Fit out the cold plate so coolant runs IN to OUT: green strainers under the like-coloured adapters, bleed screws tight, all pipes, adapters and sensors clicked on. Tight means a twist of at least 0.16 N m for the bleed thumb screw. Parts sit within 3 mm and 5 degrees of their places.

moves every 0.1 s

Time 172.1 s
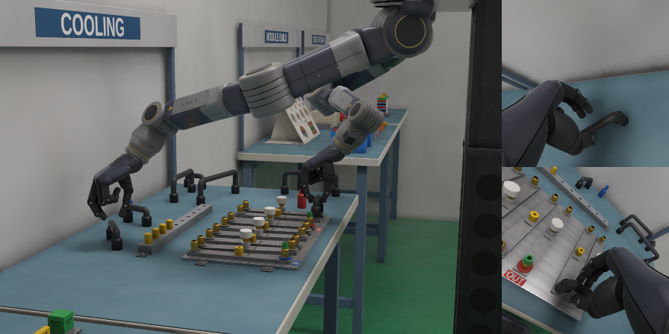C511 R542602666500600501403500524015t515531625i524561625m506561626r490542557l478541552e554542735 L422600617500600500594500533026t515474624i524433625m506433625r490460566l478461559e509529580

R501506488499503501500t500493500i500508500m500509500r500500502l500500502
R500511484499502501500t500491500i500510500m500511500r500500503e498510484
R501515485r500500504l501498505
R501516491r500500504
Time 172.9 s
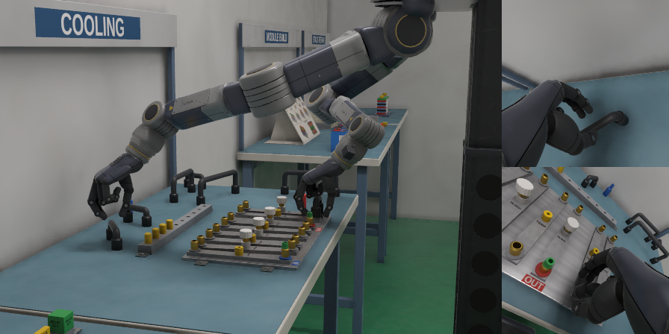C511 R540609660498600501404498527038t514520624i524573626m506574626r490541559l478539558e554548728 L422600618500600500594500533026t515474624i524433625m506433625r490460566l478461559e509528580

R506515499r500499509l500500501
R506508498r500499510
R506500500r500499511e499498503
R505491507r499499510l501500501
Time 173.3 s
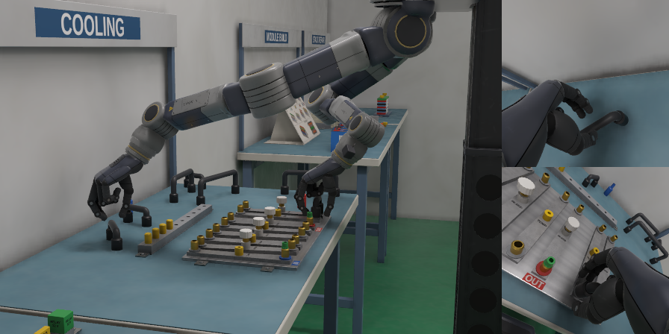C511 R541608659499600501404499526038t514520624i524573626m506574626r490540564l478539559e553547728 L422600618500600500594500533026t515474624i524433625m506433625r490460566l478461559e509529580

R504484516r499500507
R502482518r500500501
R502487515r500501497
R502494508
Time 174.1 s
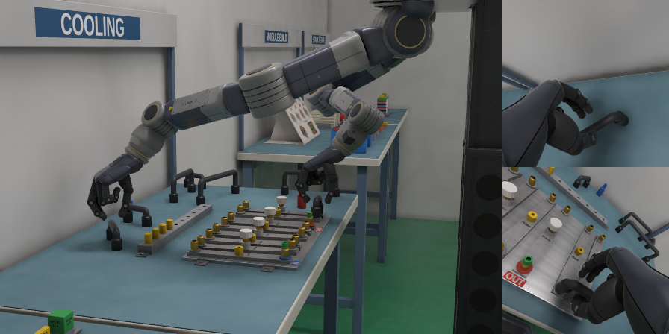C511 R542602666499600500404499527038t515520624i524573626m506574626r490540567l479539560e554543735 L422600617500600500594500533026t515474624i524433625m506433625r490460566l478461559e509529580

L503505501
R501499501500499500500t500505500i500494500m500494500 L504511500501499501500
R501499500500500500500t500505500i500494500m500494500 L504514500e500504505
R501500500t500504500i500494500m500494500 L502513500500500500500
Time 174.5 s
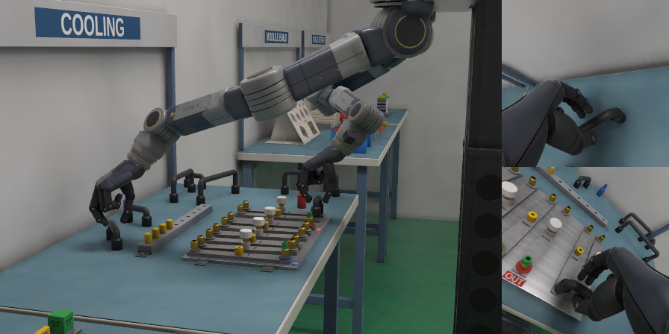C511 R542602666499600500404499526025t515526624i524566626m506567626r490540566l479539560e554542735 L423604618499600501594500534026t515474624i524433625m506433625r490460566l478461559e509530580

Rt500504500i500494500m500494500 L501507500
Rt500504500i500494500m500494500
Rt500505500i500494500m500494500
Rt500505500i500494500m500494500
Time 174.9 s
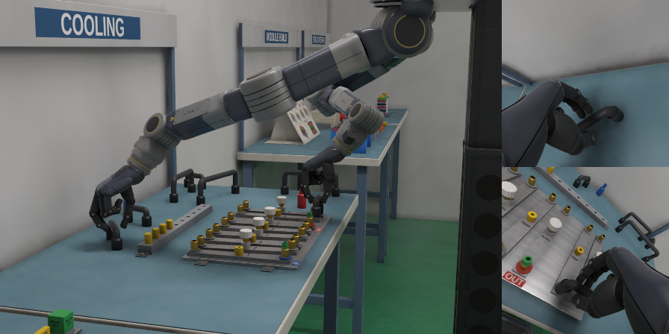C511 R542602666499600500404499527014t515531625i524559626m506560626r490540566l479539560e554543735 L423606618500600500594500534026t515474624i524433625m506433625r490460566l478461559e509531581

Rt500501499i499498499m500498499
Rt501507498i499496498m500497498r500500499l500500499
R502498500t501513496i498494497m500494496r500500497l500500497
R502497500t502515495i498492497m500493496
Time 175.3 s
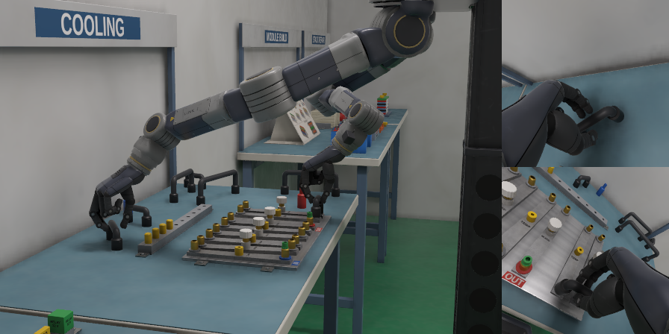C511 R542602666499600500404499527012t515532624i524559626m506559626r490540566l479539559e554543735 L423606618500600500594500534026t515474624i524433625m506433625r490460566l478461559e509531581

R501497500r500500497l501500497
Rt501513496r500500497
Rm499492497l501501498
Rr500500497l500500498
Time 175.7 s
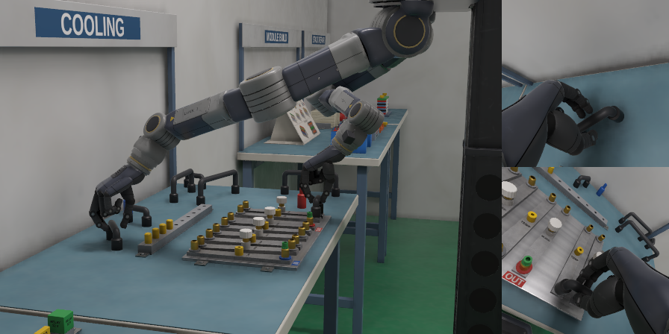C511 R542602666499600500404499527011t515533624i524559626m507559626r490540561l479540555e554543735 L423606618500600500594500534026t515474624i524433625m506433625r490460566l478461559e509531581

Rt501510497i499494498m499494497 Lt500497500i500504500m500503500
Rt500503499i500498499m500498499r500500501l500499500 L502499500500499500500t500496500i500505500m500504500
R502497500500499500500t500499500i500501500m501501500l500500501 Li500505500m500504500
R502497500500500500500t500498500i500502500m501502500 Lt500497500i500505500m500504500
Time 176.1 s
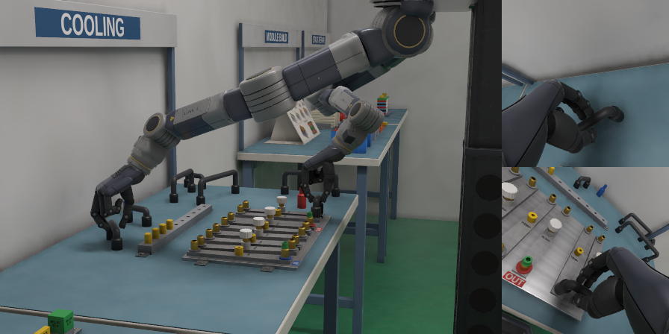C511 R542601666499600500403499526013t515531624i524560626m507560626r490540561l479539555e554542736 L423606618500600500594500534019t515471624i524437625m506437625r490460566l478461559e509531581

R502497500t500497500i500503500m500503500 Lt500497500i500505500m500504500
R502490501500502500500t500496500i500504500m500504500 L501500500500501500500t500497501i500506500m500504501
R502481504500503500500i500506500m500506499r500500502l500500502e497496501 Lt500499501i500502500m500504501
R504473515500507500500m500505499e501493509 Lt500501500i500500499m500502500
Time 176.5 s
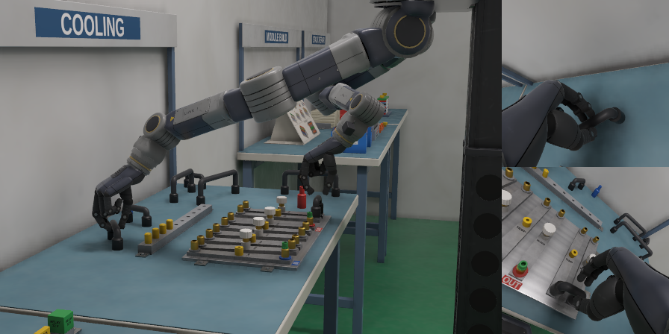C511 R542595668499600500405499530023t515527624i524566626m507566625r490540563l478540556e554542736 L423606617500600500594500534014t515470625i524441626m506441626r490460566l478461559e509531581

R508469528500511500500r500500502e509492518 Lt501495498i499504498m500501498r500500499
R512474540500512500500m499501500r500500502l500500502e517489529 Lt501491497i499505498m500502498r500500497l501500497
R514483546501512499500r500500502e523485536 L502497501i499505499
R515491549501513499500e529480540 L504488502500501501500r500500497
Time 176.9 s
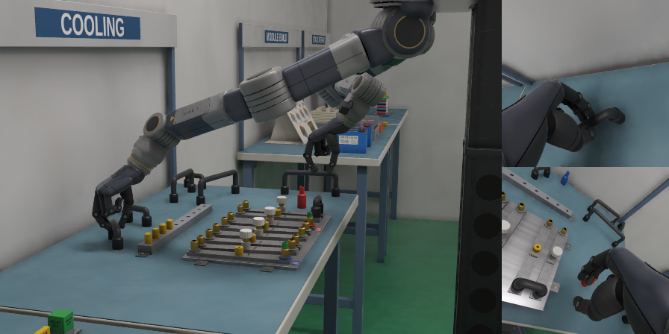C511 R547585686500600500412500547025t515527624i524567626m506568625r490540565l478540558e561537747 L423606618500600500594500533012t515469624i524442625m507441625r490460563l479461557e509531581

R515497547500512500500l501500501e533475539 L507479504500503501500m499503499r500500497l501499498
R512502537500509500500e529477530 L519474511500506500500l500499498
R508504524501507500500e519485519 L531474520500509500500r500500497l500500498
R505503512 L538478525500511500500m500503499l500500498
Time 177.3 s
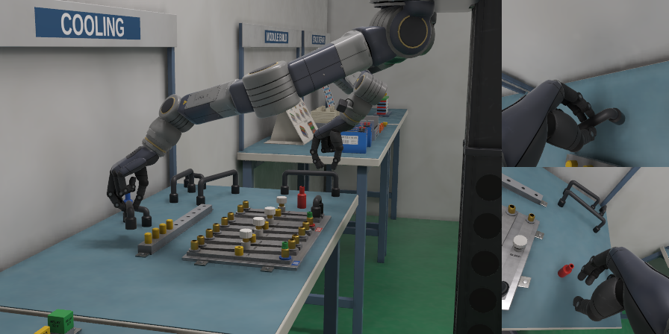C511 R551586699500600500418500558026t515527624i524567626m506568625r490540566l479540559e573528761 L431596623499600500597501525012t515469624i524442626m506441625r490460561l479460555e511528573

L541484527500511499500
L542489529500510499500r500499498l500499498e503499492
L543492530500510500500e501499496
L544494529500511500500e501501498
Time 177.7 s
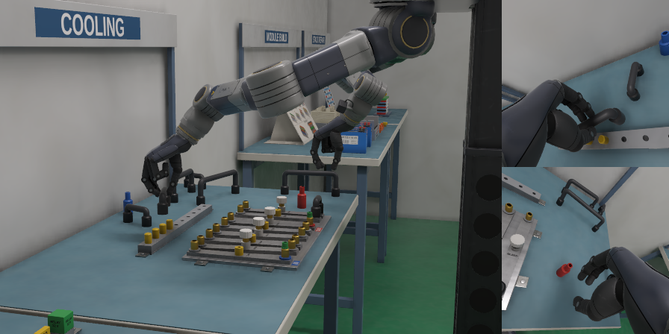C511 R551586700500600500419500558026t515527624i524567626m506568625r490540566l479540559e573528761 L451591637499600500600501508012t515469624i524442626m506441625r490459558l478459552e512527568

L544495529500511499500r500498499l500499500e501502501
L544497530500510499500e499503506
L544499530500510500500e498504509
L544501529500511500500e498506510
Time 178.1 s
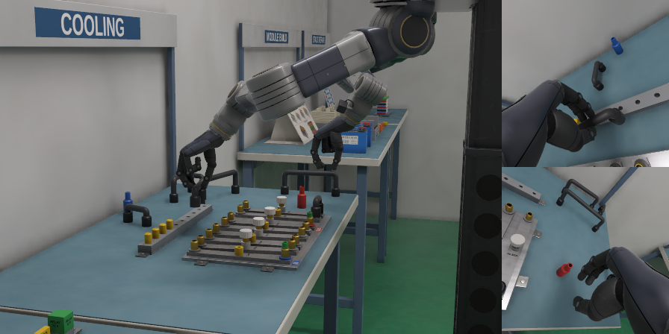C511 R552586700500600500419500558026t515527624i524567626m506568625r490540566l479540559e573527761 L470590650499600500600501492012t515469624i524442626m506441625r490457557l478458552e512529569

L543502529500511500500e497506513
L542505529500510499500e497508516
L540508527500510499500e498508518
L530510520500508500500
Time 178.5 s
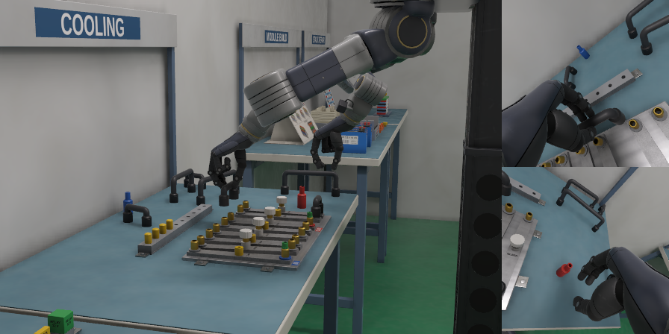C511 R552586700500600500419500558026t515527624i524567626m506568625r490540566l479540559e573528761 L488593662500600500597500476012t515469624i524442626m506441625r490457557l478458552e511532576

L518511511500505500500
L509507505
L503502501
hold
hold
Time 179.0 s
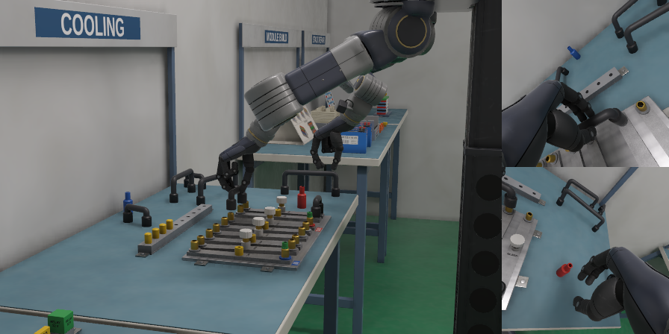C511 R552586700500600500419500558026t515527624i524567626m506568625r490540566l479540559e573527761 L491595664500600500596500474012t515469624i524442626m506441625r490457557l478458552e512534578

hold
hold
L500499499
L500499498
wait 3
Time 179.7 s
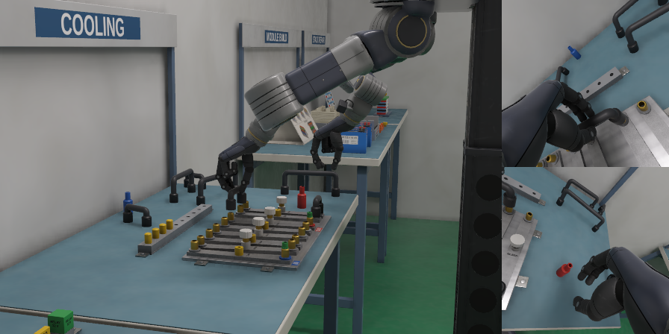C511 R552586700500600500419500558026t515527624i524567626m506568625r490540566l479540559e573527761 L490595664500600500596500474012t515469624i524442626m506441625r490457557l478458552e512534578

L500501499501499501500
L500502499502497501500
L500503499
L500504499
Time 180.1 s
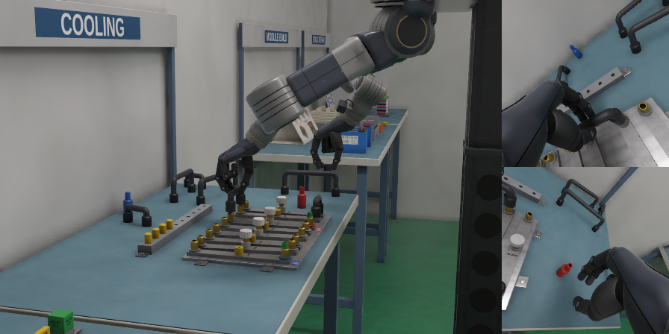C511 R552586700500600500419500558026t515527624i524567626m506568625r490540566l479540559e573527761 L490596664499600502597501476012t515469624i524442626m506441625r490457557l478458552e513535578

L501507499
L501509499
L501509499
L501508499
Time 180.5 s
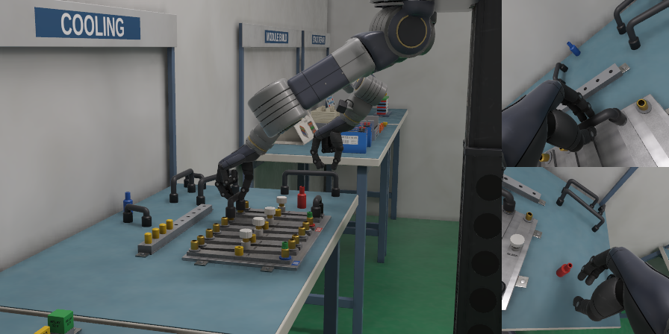C511 R552586700500600500419500558026t515527624i524567626m506568625r490540566l479540559e573527761 L490600664499600502597501476012t515469624i524442626m506441625r490457557l478458552e514537578

hold
L501501500
Le498497502
hold
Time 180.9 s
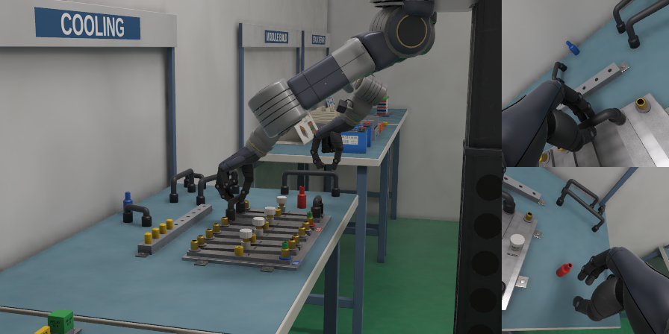C511 R552586700500600500419500558026t515527624i524567626m506568625r490540566l479540559e573527761 L490601664499600502597501476012t515469624i524442626m506441625r490457557l478458552e514537578

hold
L501500499500499501500t500495499i500503499
Lt500498500i500501500m500501500
L501499500500500500500t500501500i500499500m500499500
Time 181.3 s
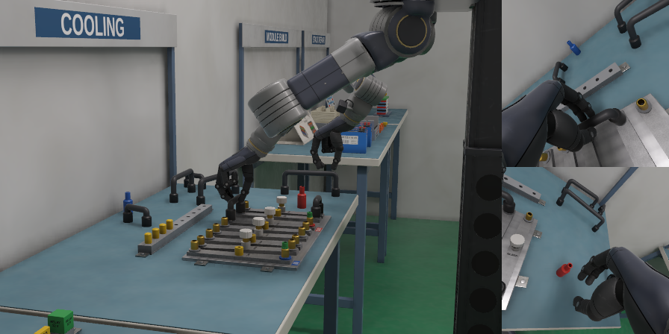C511 R552586700500600500419500558026t515527624i524567626m506568625r490540566l479540559e573527761 L490601664498600502597502477013t514469624i524441626m506441625r490457557l478458552e514537578

L501500501500501500500t500502500i500498500m500498500
L504503505499503499500t500503500i500496500m500496500
L507506510498504499500t500504500i500495500m500495500
L509510513t501510500i500487500m500488500r500502503l500501502
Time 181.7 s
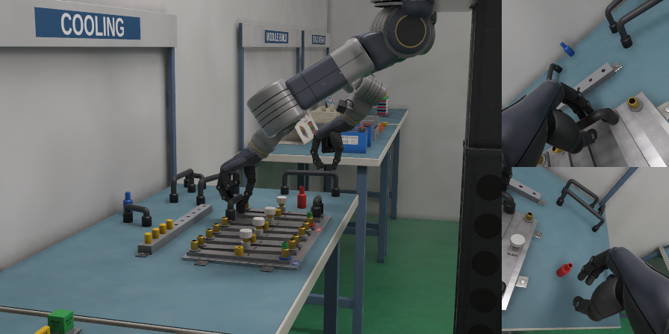C511 R552586700500600500419500558026t515527624i524567626m506568625r490540566l479540559e573527761 L492603667499600500596501473022t514473624i524437626m506436625r490458557l478458552e513538581

L509514513t501507500r500502504l501502505
L506516508500500500500r500503504l500501503
L502516502r500502503l500500503e501504505
L501515499r500500502l500500502
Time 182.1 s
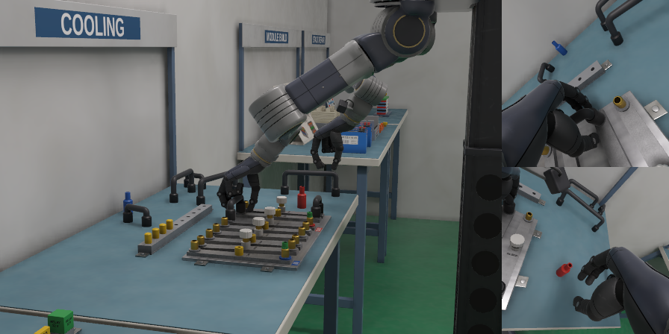C511 R552586700500600500419500558026t515527624i524567626m506568625r490540566l479540559e573527761 L493609670499600500596501473037t515479624i524427626m506427625r491461560l478460556e514541585

L503516499r500499504
L503516499r500500506
L504514499r499500507l500500501
L504507499r499500508
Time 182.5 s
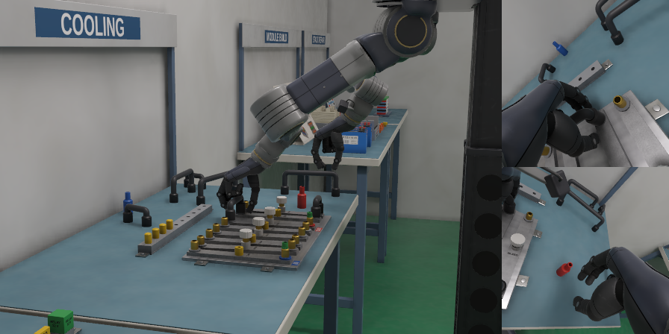C511 R552586700500600500419499558026t515527624i524567626m506568625r490540566l479540559e573527761 L493609670497600499596503473038t515479624i524427626m506427625r490460559l478460558e514541586

L503499498r499500509
L498490492r500500509l501500501
L494482485r500498507e497488482
R502499499500500500500 L494480484r500499501l501501501
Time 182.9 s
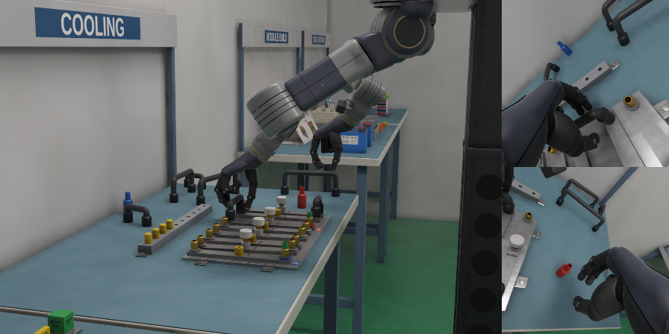C511 R551587701500600500419500558026t515527624i524567626m506568625r490540566l479540559e573527761 L492605667499600499596501473038t515479624i524427626m506427625r490460569l479460559e513539582

R502499498 L495486487r500500498
L497493493r500500498
Lr500500498
hold
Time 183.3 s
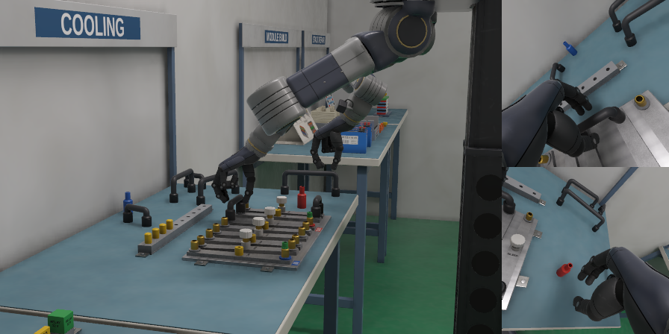C511 R552586700500600500419500558026t515527624i524567626m506568625r490540566l479540559e573527761 L490601664499600500596501473038t515479624i524427626m506427625r490460567l479461560e513536578

hold
L501500499t500496500i500506500m500504500r500500499
Lt500495500m500505500
Lt500495500i500507500m500505500
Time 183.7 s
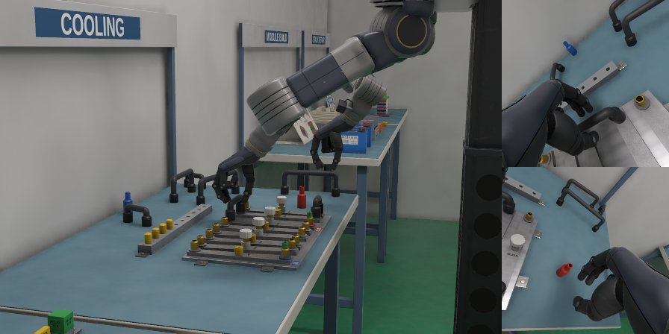C511 R551586700500600500419500558026t515527624i524567626m506568625r490540566l479540559e573527761 L490602663499600500596501473029t515476624i524432626m506431625r490460566l479461560e513536578

Lt500496500i500507500m500505500
Lt500496500i500507500m500505500
Lt500496500i500507500m500505500
Lt500496500i500507500m500505500
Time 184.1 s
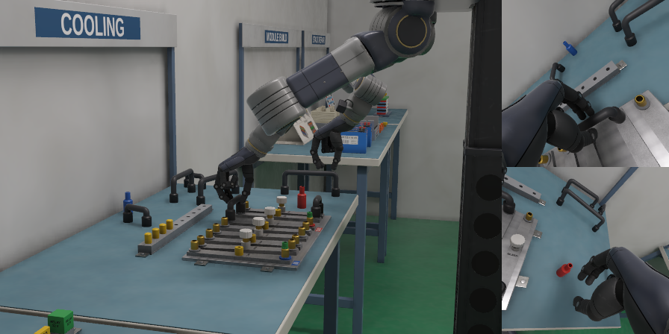C511 R551586700500600500419500558026t515527624i524567626m506568625r490540566l479540559e573527761 L490602664499600500596501473018t515471624i524440626m506437625r490460566l479461560e513536578

Lt500496500i500507500m500505500
Lt500496500i499502499m500505500
Lt499500500m500505500
Lt500499500i499503499m500501500
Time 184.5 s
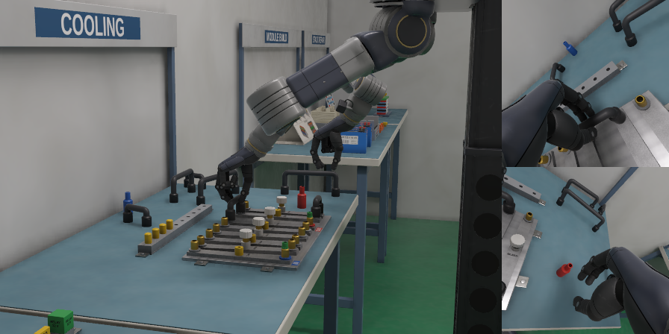C511 R551586700500600500419500558026t515527624i524567626m506568625r490540566l479540559e573527761 L490602664499600500596501473014t515470625i524441626m506441626r490460566l479461560e513536578

Lt500493498i499508498m500503498r500500499l500500499
Lt501487496i499511497m500505497r500500497l500500498
Lt501484495i498512496m500507496l501500497
Lr500500497
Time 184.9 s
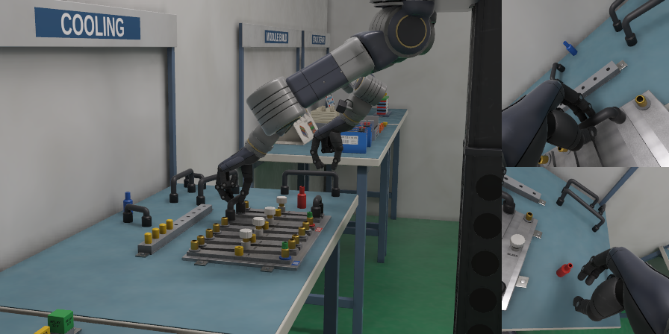C511 R551586700500600500419500558026t515527624i524567626m506568625r490540566l479540559e573527761 L490602663499600500596501473011t515468624i525442626m507441625r490460564l479461557e513536578

L502498500r500500497l501499497
L502496500r500500497
Lr500500497l500500498
Lr500500497l500500498
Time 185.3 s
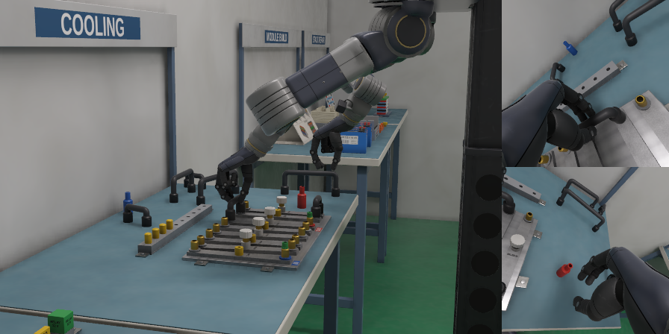C511 R551586700500600500419500558026t515527624i524567626m506568625r490540566l479540559e573528761 L490601663500600500596500473011t515468624i525442626m507441625r490460560l479460554e513536578

hold
Lr500499497l500499498
Lt501489497i498509497m499505498r500499499
Lt500496499i499503499m500502499r500500501l500500501
L502497500500500500500t500501500i500499500m500499500
Lt500502500i500498500m500498500
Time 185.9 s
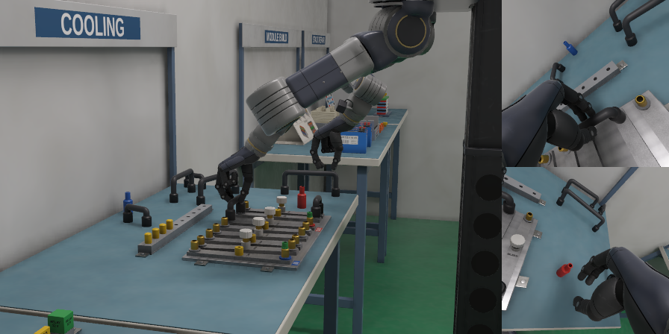C511 R551586700500600500419500558026t515527624i524567626m506568625r490540566l479540559e573528761 L490601663500600500596500473013t515469624i525441627m507440626r490460559l479460553e513536578

L501496500t500504500i500497500m500497500
L501493499500501500500t500505500i500497500m500496500
L500488499i499491499m500494500r500500502l500501502
L500481499i499494499l501502503
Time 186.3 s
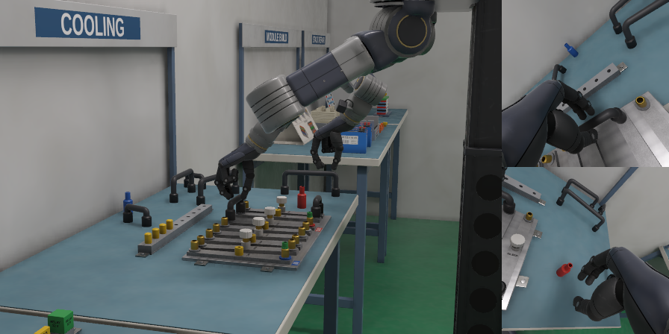C511 R552586700500600500419500558026t515527624i524567626m506568625r490540566l479540559e573527761 L490598664500600500596500472023t515473624i525436627m507435626r490460560l478460554e512535578

L501477500r500500502e494489499
L501480499r500500502l500500502
L501486499r500500502l500500502
L500492500i500501500r500500502
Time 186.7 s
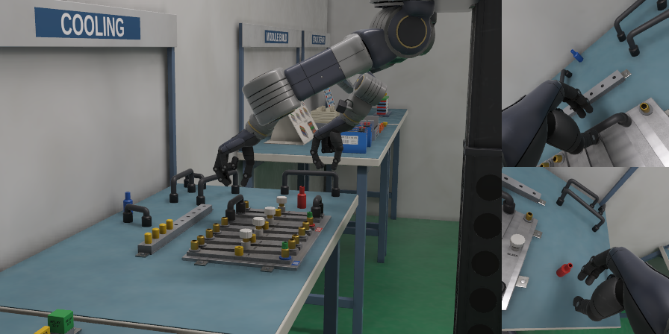C511 R551586700500600500419500558026t515527624i524567626m506568625r490540566l479540559e573528761 L490590663500600500596500472027t515474624i524432626m507433625r491460563l479462557e511531577

Lr500500502l500500502
L501500499r500500502
hold
hold
hold
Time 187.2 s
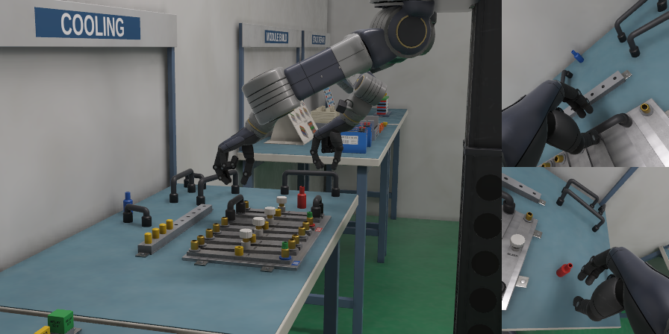C511 R551586700500600500419500558026t515527624i524567626m506568625r490540566l479540559e573528761 L490590663500600500596500472026t515474624i524433626m507433625r491460565l478462559e511531577

B501499504
B503497514
B505494528
B508491542
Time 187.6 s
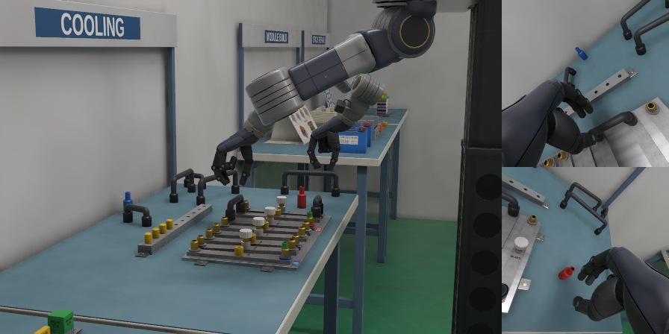C511 R548586699500600500416500555026t515527624i524567626m506568625r490540566l479540559e567528761 L489589660500600500597500477026t515474624i524433626m507433625r491460565l478462559e513531575

B511488554
B513486563
B514485569
B515484571
